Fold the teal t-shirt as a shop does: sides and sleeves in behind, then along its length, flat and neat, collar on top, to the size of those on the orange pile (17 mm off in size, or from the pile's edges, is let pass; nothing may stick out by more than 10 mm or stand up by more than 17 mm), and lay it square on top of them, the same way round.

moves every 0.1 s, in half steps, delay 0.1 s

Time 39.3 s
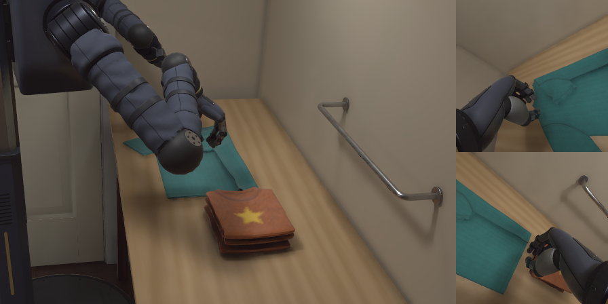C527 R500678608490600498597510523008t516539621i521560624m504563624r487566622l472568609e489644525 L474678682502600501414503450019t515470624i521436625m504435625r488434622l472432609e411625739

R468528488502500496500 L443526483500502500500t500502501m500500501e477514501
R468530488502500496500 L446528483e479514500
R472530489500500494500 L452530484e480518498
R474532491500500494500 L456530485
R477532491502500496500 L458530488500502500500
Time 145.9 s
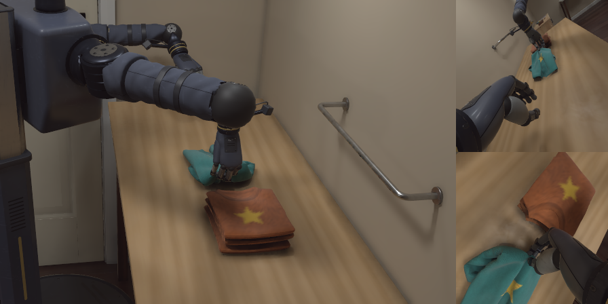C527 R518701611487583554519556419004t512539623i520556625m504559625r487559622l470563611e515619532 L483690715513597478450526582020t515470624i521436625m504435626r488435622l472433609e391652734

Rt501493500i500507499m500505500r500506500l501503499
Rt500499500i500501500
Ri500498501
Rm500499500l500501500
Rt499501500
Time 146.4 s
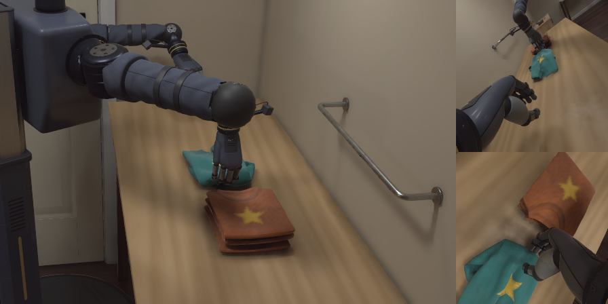C527 R518701611487583554519556419032t516524624i521571625m504570625r487569622l472571609e515619532 L483690715513597478450526582020t515470624i521436625m504435626r488435622l472433609e391652734

hold
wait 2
R500496500499500498500
R500486497496498498500
R502474493496494498500
R502466490496492498500
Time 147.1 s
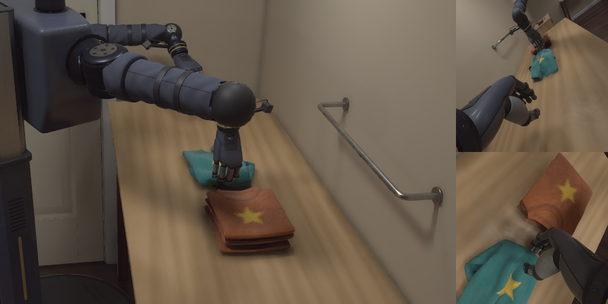C527 R518699611487584553520554419030t515524624i521570626m504569625r487570622l472572609e515619532 L483690715513597478450526582020t515470624i521436625m504435626r488435622l472433609e391652734

R502464490493492498500
R502468493493494498500
R502474496494496500500
R502486496497496500500
hold
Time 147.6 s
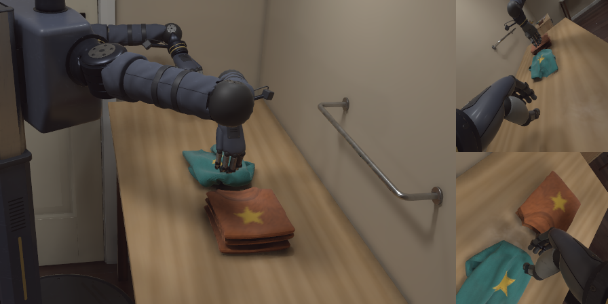C527 R519691609485587548526550417030t515524624i521570626m504569625r487570622l472572609e513618530 L483690715513597478450526582020t515470624i521436625m504435626r488435622l472433609e391652734

hold
hold
R498498507497494497500t500505500i500493500m500495500r500494500l500494500
R496496514498486494500t500511500i500488500m500488500r500488500l500488500
R496494520496482493500i500491499
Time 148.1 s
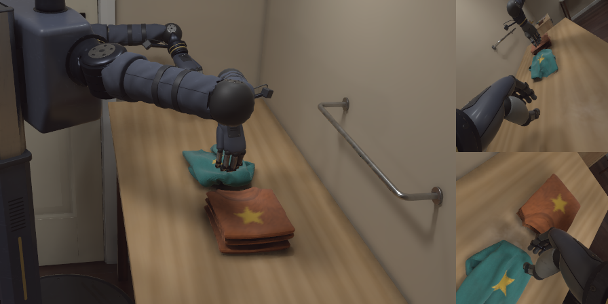C527 R519691609485587546529549418025t515527624i521567626m504567625r487567622l472569609e514618531 L483690715513597478450526582020t515470624i521436625m504435626r488435622l472433609e391652734

R494494521496480493500t500503500i500493499m500495500r500494500l501495500
R494494524496476493500t500503500i500497500m500498500l500498500
R492496525495474491500i500498500l500499500
R492496528495472491500t501512496i500494498m500496499
R492496531494470490500t500502499i500498499m500499499
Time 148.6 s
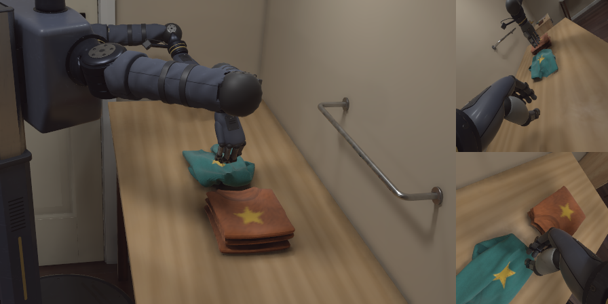C527 R517689615482590539550543425008t515535624i521557625m504558625r487558622l472560609e518615538 L483690715513597478450526582020t515470624i521436625m504435626r488435622l472433609e391652734

R490496532494470490500t501510497i500495499m500497499
R490496535494470490500t500496502i500503501m500501500
R489498536494468490500t501500500i500501500m500499500
R489500539495466488500t500495502i500503501m500502501
R488500542495466488500i500502501e513484558
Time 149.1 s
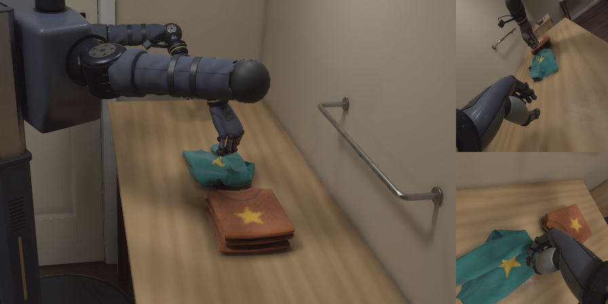C527 R514689624481594528574533441001t516540623i521555624m504556624r487558622l472560609e522613550 L483690715513597478450526582020t515470624i521436625m504435626r488435622l472433609e391652734

R487502543492466488500
R487502543492466488500
R487504543494466490500
R487506543495466488500
R487506543495466488500
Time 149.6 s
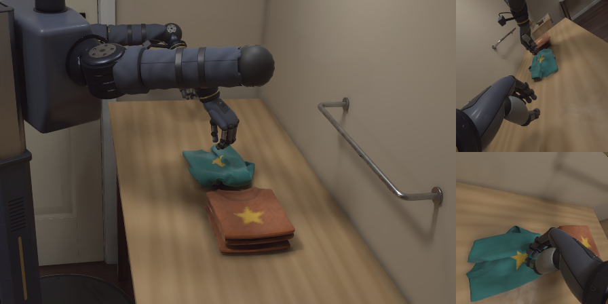C527 R511690635484597517592521466006t515537624i521557626m504557625r487558622l472560609e526610566 L483690715513597478450526582020t515470624i521436625m504435626r488435622l472433609e391652734

R485508544494466490500
R485508544494468490500e500492558
R487510543495470488500e497492558
R485508541495470488500
R486510539495472491500
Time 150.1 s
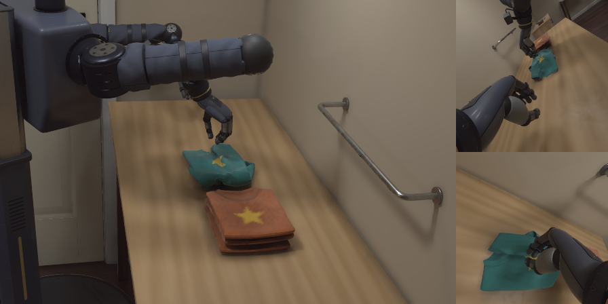C527 R508692647491599507599509494006t515537624i521557626m504557625r487558622l472560609e526608581 L483690715513597478450526582020t515470624i521436625m504435626r488435622l472433609e391652734

R489510539495474491500
R489510536495476491500
R489510533496478493500
R489508528498480494500
R491508523498484494500
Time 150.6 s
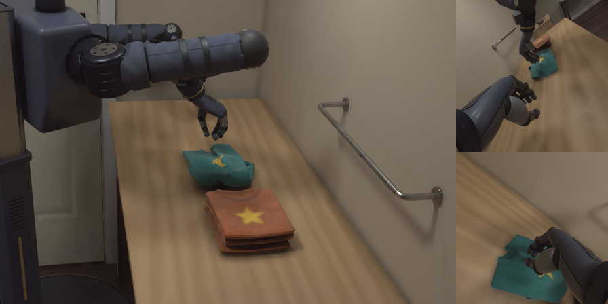C527 R505695656498600501599502517006t515537624i521557626m504557625r487558622l472560609e524609593 L483690715513597478450526582020t515470624i521436625m504435626r488435622l472433609e391652734

R496504514499490496500
hold
hold
R499500498
hold
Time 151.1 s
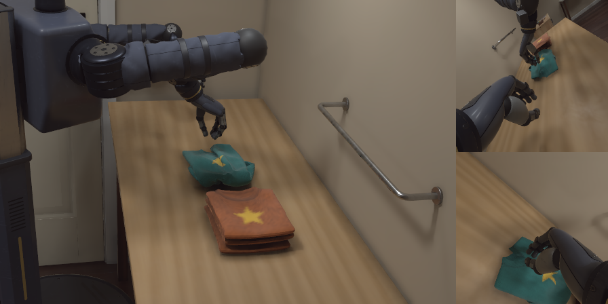C527 R504696659500600500597500523006t515537624i521557626m504557625r487558622l472560609e523610597 L483690715513597478450526582020t515470624i521436625m504435626r488435622l472433609e391652734

R500504497e500496500
R500506494
R501508492
R501510492
R502510493
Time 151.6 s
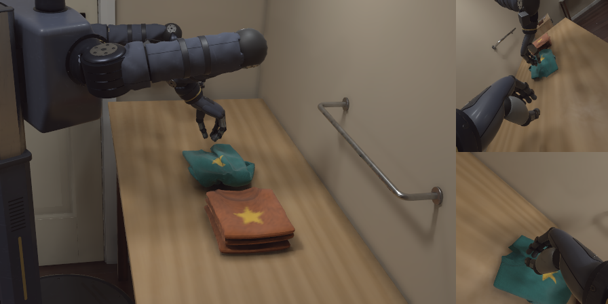C527 R504697658500600500597500523006t515537624i521557626m504557625r487558622l472560609e523610596 L483690715513597478450526582020t515470624i521436625m504435626r488435622l472433609e391652734

R502508493
R499508493
R499510493
R499510493
R500510494
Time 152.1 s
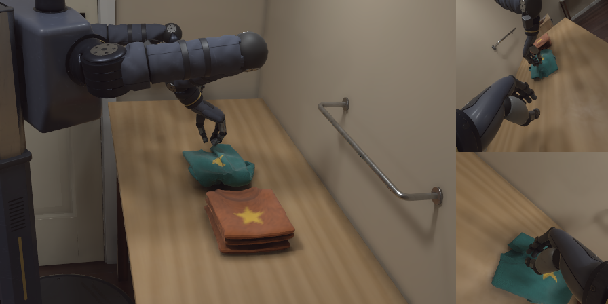C527 R504700655500600500597500523006t515537624i521557626m504557625r487558622l472560609e524611596 L483690715513597478450526582020t515470624i521436625m504435626r488435622l472433609e391652734

R500510494
R500510494
R500510494
R500510494
R500510494
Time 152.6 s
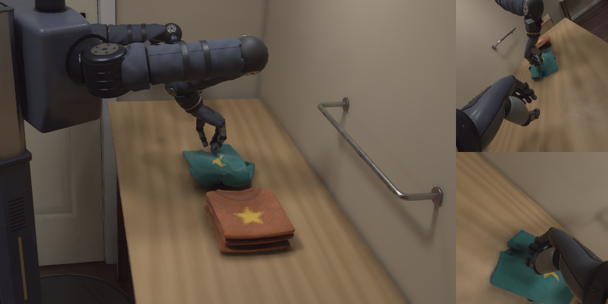C527 R504702654500600500597500523006t515537624i521557626m504557625r487558622l472560609e524613595 L483690715513597478450526582020t515470624i521436625m504435626r488435622l472433609e391652734

R500510494
R502510496
R500510497e503520492
R500510497
R499512496
